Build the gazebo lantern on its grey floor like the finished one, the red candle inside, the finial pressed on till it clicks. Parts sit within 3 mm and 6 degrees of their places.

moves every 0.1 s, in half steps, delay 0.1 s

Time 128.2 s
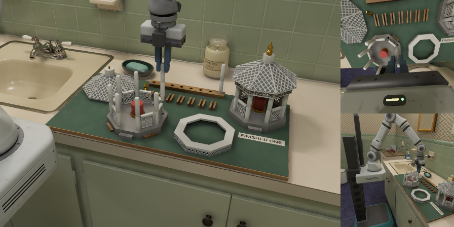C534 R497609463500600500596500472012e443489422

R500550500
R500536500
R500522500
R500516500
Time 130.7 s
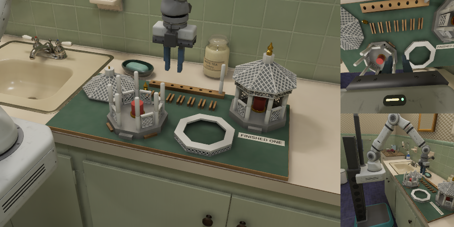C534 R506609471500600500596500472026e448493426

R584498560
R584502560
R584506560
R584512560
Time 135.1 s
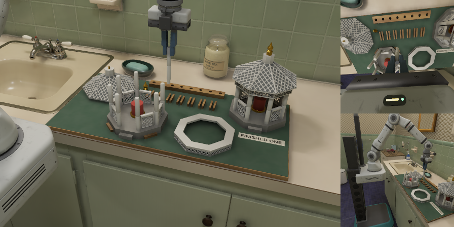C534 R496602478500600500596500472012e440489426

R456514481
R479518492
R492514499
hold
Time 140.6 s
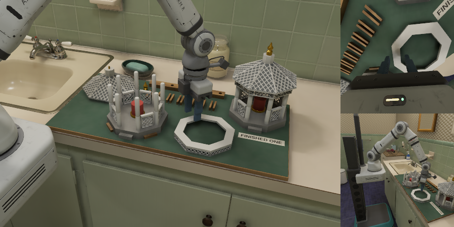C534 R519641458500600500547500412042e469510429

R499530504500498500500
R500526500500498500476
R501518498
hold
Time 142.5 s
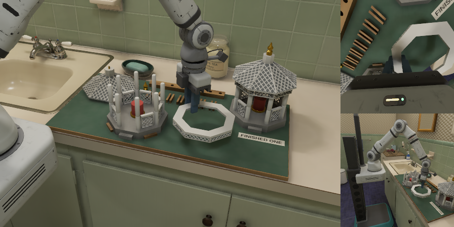C534 R517630460500600500548500412022e461501426

R455394517
R448396519
R445400520
R438406521
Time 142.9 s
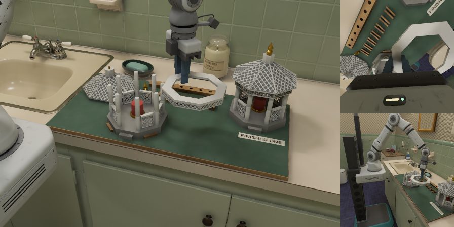C534 R509611463500600500548500412022e449492423

R432410525
R425418529
R418428530
R413452531
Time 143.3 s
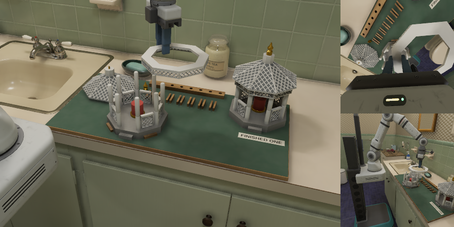C534 R493590468500600499548499412022e430482416

R413480531
R425522529
R439558524
R457588516
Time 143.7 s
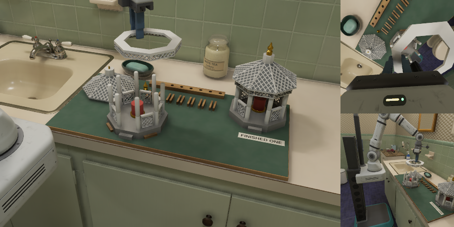C534 R476589474500600499548499412022e424481416

R472600511
R485590505
R495570502
R498544499
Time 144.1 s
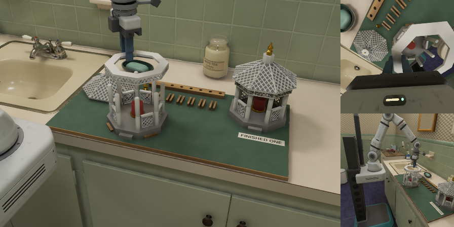C534 R470608476499600499548500412022e430485425

R498526499
R500510500
hold
hold
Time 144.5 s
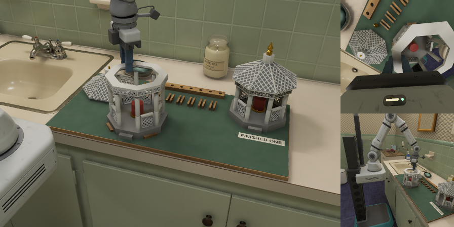C534 R470613476500600500548500412022e431486427

hold
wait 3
R498506499
R496512499
R496514500
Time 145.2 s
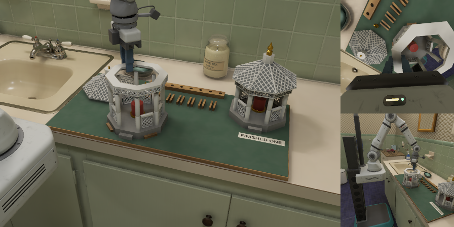C534 R470613476500600500548500412022e431486427

R499512502
R500514500
R501516498
R501516498
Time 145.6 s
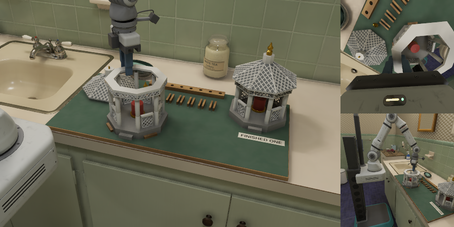C534 R470617476499600499548500412022e433488429

R500514500
R500508500
hold
hold
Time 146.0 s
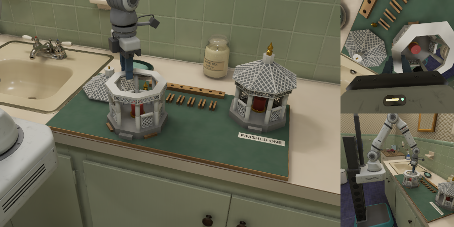C534 R470619476500600500548500412022e434488430

R500502500500502500514
hold
R500502500500500500500
hold
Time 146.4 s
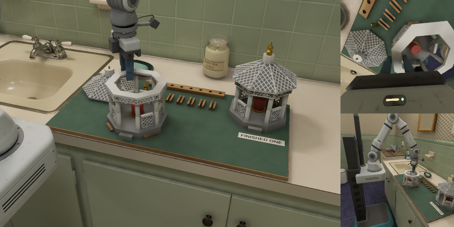C534 R470619476499600500548500412036e434488430

hold
hold
R500490500
R498474499
R497458503
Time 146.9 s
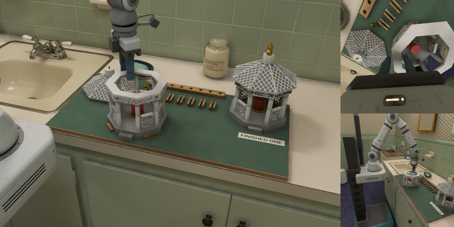C534 R470617476499600499548500412036e433488429

R494448510
R483456528500500500512
R470474551
R458500572
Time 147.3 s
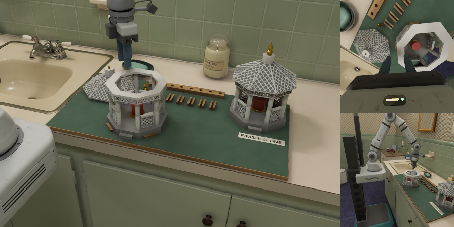C534 R467609480500600500548500412037e429485426

R451520584500502500500
R450534586
R451544584
R458548572
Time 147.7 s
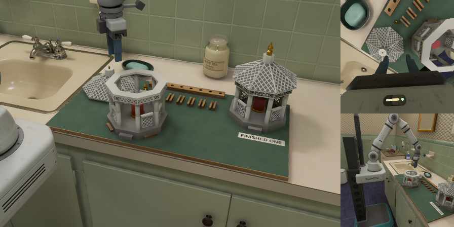C534 R456615499500600499547499412048e427491440

R466548555
R478538534
R489526517
R498514506
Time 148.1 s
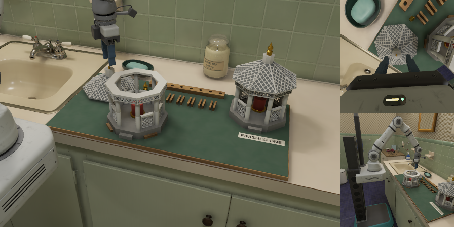C534 R451623508500600499547499412048e427497449

R500504500
hold
hold
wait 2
R499516497
